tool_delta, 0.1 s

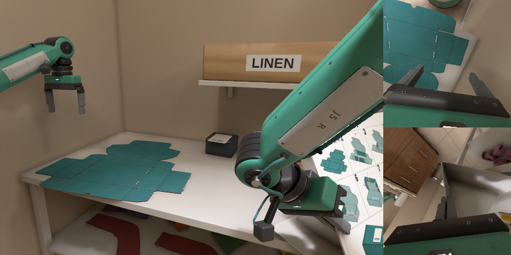R 274 277 355, 78 63 4, -43 49 76, 3. L -443 157 803, 0 100 0, -98 0 18, 110. Base. Camera 377, 0 26 97, 100 -2 0

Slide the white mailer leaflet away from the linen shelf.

R499500499501498501537 L500500500500500500500 B500500500
